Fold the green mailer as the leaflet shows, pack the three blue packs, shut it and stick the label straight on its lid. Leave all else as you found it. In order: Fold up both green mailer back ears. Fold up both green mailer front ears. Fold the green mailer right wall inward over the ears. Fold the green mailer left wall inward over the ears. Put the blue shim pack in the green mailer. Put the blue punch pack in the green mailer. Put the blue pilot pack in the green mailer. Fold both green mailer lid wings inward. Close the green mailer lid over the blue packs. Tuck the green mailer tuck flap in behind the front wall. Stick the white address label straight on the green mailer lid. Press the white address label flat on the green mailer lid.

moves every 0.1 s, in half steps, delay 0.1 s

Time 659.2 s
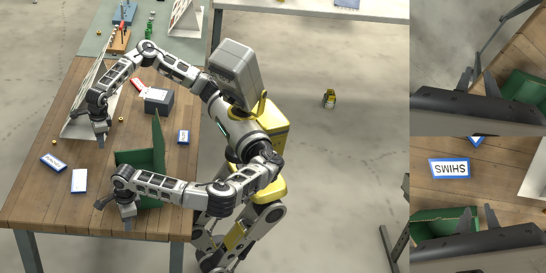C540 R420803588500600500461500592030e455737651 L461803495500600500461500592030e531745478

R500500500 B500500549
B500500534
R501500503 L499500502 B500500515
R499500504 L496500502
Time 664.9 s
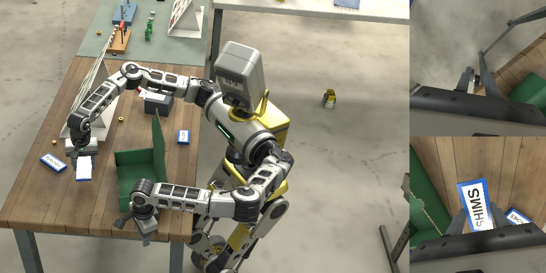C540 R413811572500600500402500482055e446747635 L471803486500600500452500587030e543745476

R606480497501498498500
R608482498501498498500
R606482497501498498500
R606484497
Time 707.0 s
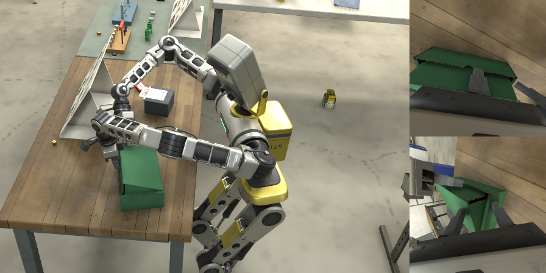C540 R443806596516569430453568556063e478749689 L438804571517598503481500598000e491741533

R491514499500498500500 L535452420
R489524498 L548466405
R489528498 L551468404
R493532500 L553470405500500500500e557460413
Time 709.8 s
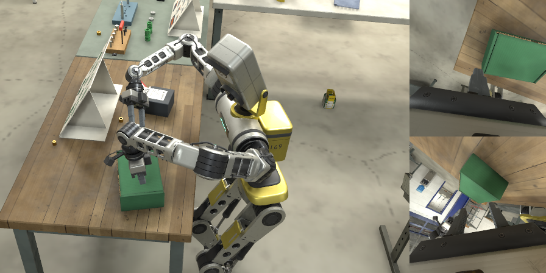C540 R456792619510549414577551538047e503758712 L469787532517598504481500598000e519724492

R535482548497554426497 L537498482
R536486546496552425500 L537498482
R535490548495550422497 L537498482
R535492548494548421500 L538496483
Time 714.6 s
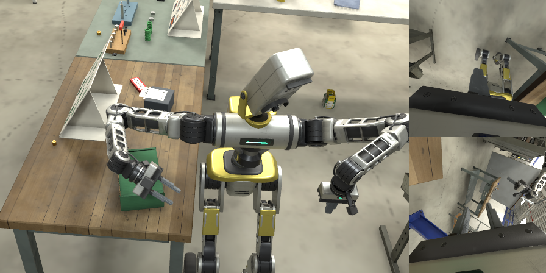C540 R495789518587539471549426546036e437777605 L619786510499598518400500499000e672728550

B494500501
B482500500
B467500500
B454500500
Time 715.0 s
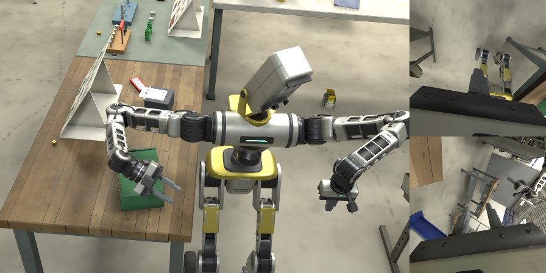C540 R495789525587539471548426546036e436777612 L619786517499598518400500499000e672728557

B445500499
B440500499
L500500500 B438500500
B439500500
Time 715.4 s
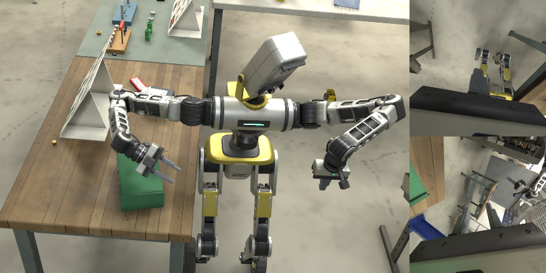C540 R494789554587539471548426546036e436777637 L618786545500598518400500499000e671728582

B444500500
B453500500
B465500500
B479500499
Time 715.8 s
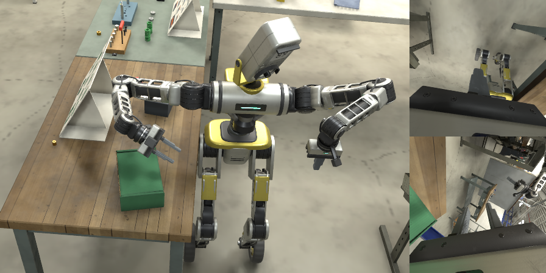C540 R493789572587539471549426546036e435777658 L617786563500598517400500499000e670728602

B492500499
B499500496
B501500493
hold
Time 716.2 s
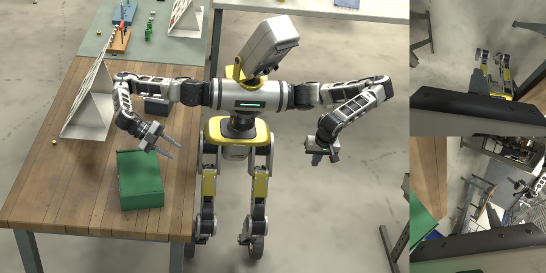C540 R492789574587539470549426546036e435777661 L616786564500598518400500501000e669728603

B500500497
hold
B500500497
B499500495
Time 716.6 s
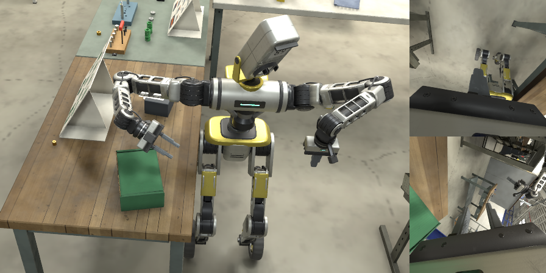C540 R492789574587539469549426545036e435777662 L616786563500598518400500501000e669728602

B499500493
B500500492
B500500491
B500500489
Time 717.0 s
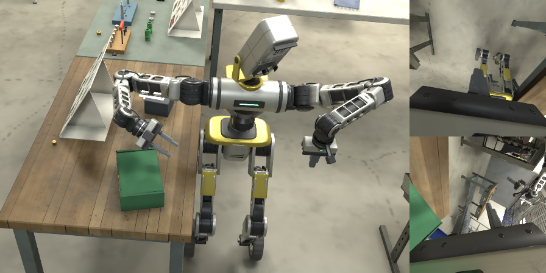C540 R490789576586539467550426544036e435777665 L613786562500598518400500504000e668728600

B500500488
B500500487
R500500500 B500500486
B500500485
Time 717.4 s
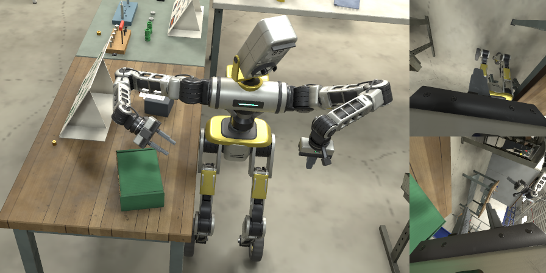C540 R487789579585539464552426542036e436777670 L610786560501598518400500508000e666728596

B500500484
B500500484
B500500483
B500500482
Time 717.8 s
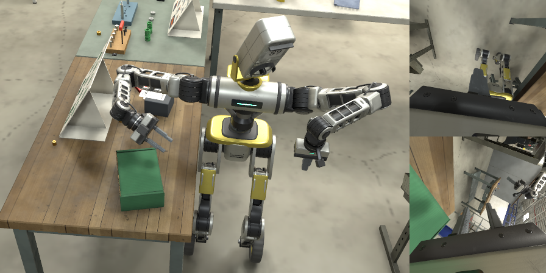C540 R484789582583539460554426540036e437777676 L606786558502598518401500512000e663728590

B500500482
B500500482
B500500482
B500500482
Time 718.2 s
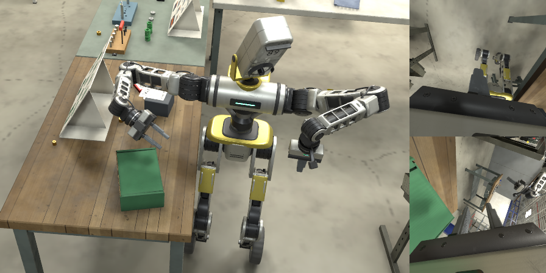C540 R480789587581539456556426537036e439777683 L601786556503598517402500518000e660728585

B500500483
B500500483
B500500483
B500500484
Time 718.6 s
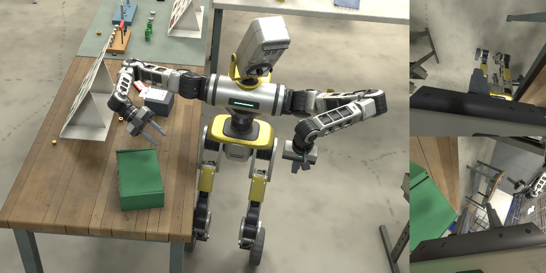C540 R477789591578539451558426534036e441777689 L596786554504598517403500523000e656728580

B500500485
B500500486
B500500487
B500500488
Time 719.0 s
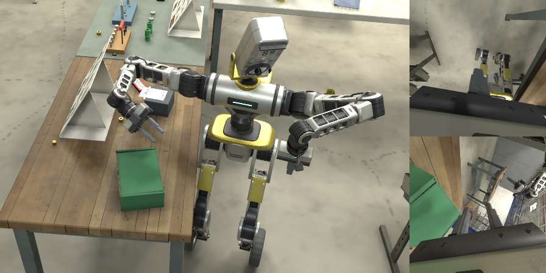C540 R475789595576539448559426531036e443777694 L591786552505598517404500527000e653728576

B500500489
B500500490
B500500491
B500500493
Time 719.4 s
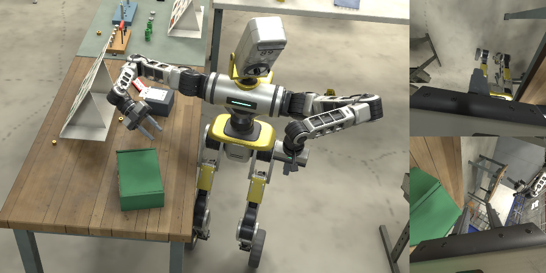C540 R473789597574539446560426529036e444777697 L589786551505598517405500530000e651728573

B500500495
B500500497
B500500498
hold
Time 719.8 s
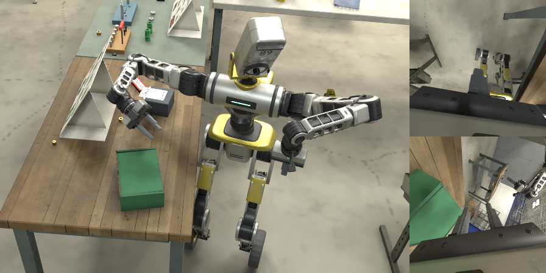C540 R473789598574539445561426529036e445777699 L588786551505598517405500531000e650728572

hold
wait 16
B494500500
B482500500
B471500500
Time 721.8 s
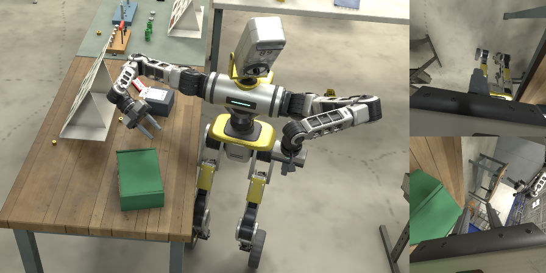C540 R473789599574539445561426528036e445777701 L588786552505598517405500531000e651728575

B470500500
B481500500
B494500495
B500500482
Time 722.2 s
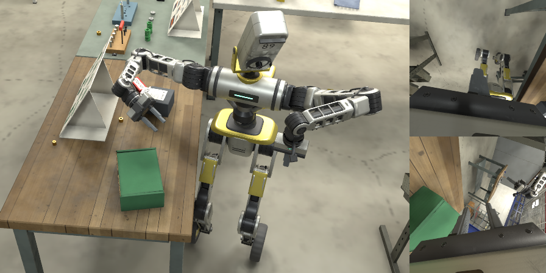C540 R476789610574539445561426529036e448777710 L591786563505598517405500531000e653728583

B500500467
L499498502 B498500452
R498500503 B496500441
L497500501 B495500432
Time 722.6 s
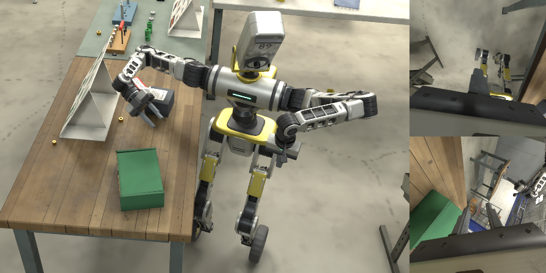C540 R471789620567539437563426522036e456777726 L580786560507598516409500541000e642728572

B495500428
B495501428
B495501432
B495500439
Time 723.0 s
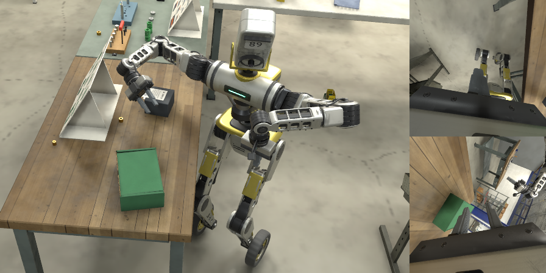C540 R465789642553539424567426508036e473777748 L559786561510598514420500560000e623728559

B496500449
B498500462
R501500498 L501502498 B499500478
hold
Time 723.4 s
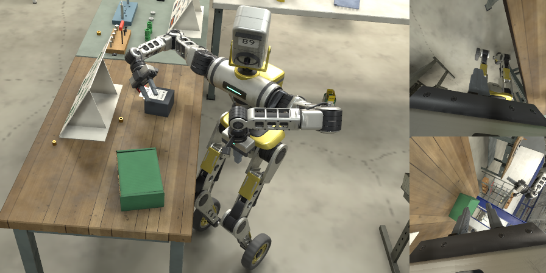C540 R464789657541539418567426499036e485777760 L546786563512598513429500570000e611728554

R501500498 L503500499
hold
hold
hold
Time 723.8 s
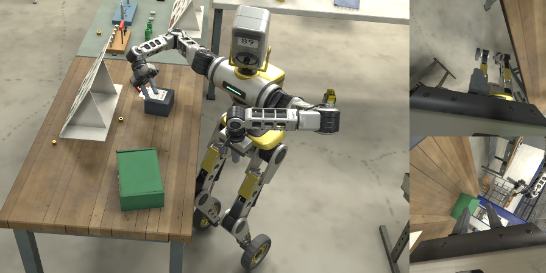C540 R464789657541539418567426498036e485777759 L546786563512598513429500570000e611728554

R487508537500504500500e529488515
R474516574500506500500e552474526
R470518591500508500500e561484524
R471518589500508500500e554500517
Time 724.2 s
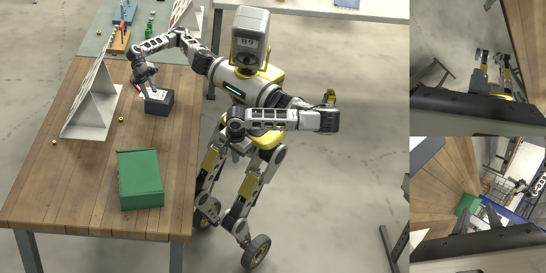C540 R460791670538539416567426496036e493774763 L546786563512598513429500570000e611728554

R469518588500508500500e547508513
R468518590500508500500e533504508
R468518590500508500500e525502505
R470518591500508500500e524504504
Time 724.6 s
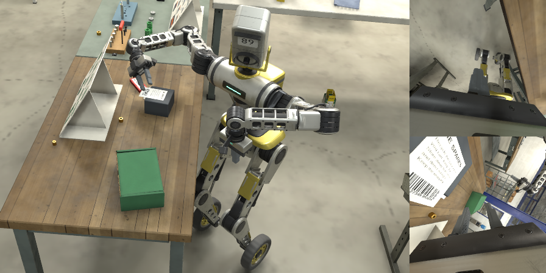C540 R454795686533539414567426492036e502775765 L546786563512598513429500570000e611728554

R471518589500508500500e513502502
R470524586501506498500e504502501
R474542574501504498500e497510498
R479556559502504501500
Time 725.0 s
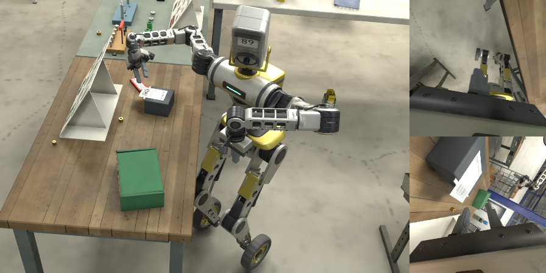C540 R448801707529539412565425488036e503776766 L546786563512598513429500570000e611728554

R489542534502502501500
R498516511
hold
hold
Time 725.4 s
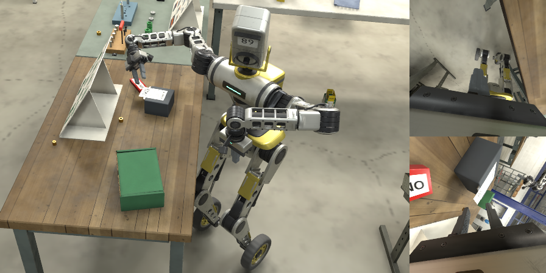C540 R447806711528539412566426487036e503777765 L546786563512598513429500570000e611728554

hold
R509516465
R520530436
R522530435e506512499
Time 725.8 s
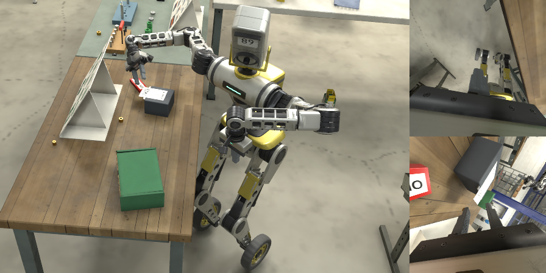C540 R448809706528539412566426487036e503777765 L546786563512598513429500570000e611728554

R515520452e506514499
R508510474
R503504492
hold
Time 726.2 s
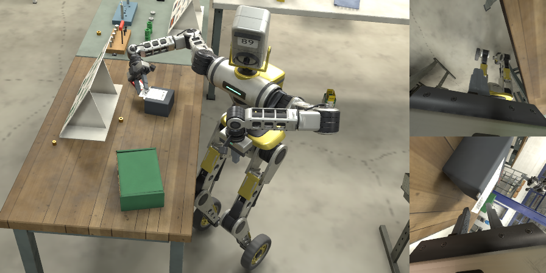C540 R451812698528539412566426487036e504779765 L546786563512598513429500570000e611728554

hold
R500500500500500500464
hold
hold
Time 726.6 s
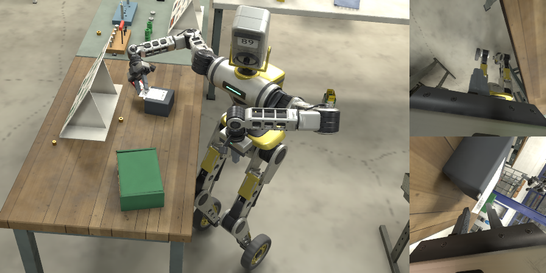C540 R451812698528539412566426487015e504779765 L546786563512598513429500570000e611728554

hold
R500514500
R494498501
R488476504
